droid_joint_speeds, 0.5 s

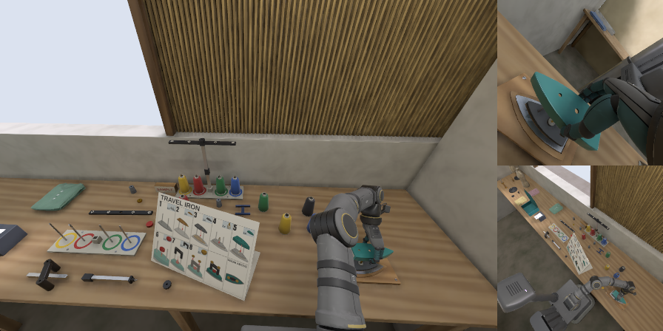R joints 1 70 -55 63 26 94 132, 416 -267 909, 1 -2 -100, -100 -1 -1, 52, tips 13 6 105, 17 71 105, 4 72 105. Torso joints 584. Base. Camera 27 162 1574, 80 3 -59, 4 -100 0

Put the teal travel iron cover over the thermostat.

[0.02, 0.04, 0.02, -0.02, 0.02, -0.02, 0.03, 0.54, 0.000, 0.000, 0.000, 0.000, 0.000, 0.000, 0.000, 0.000, 0.000, 0.000, 0.000, 0.000, 0.000]
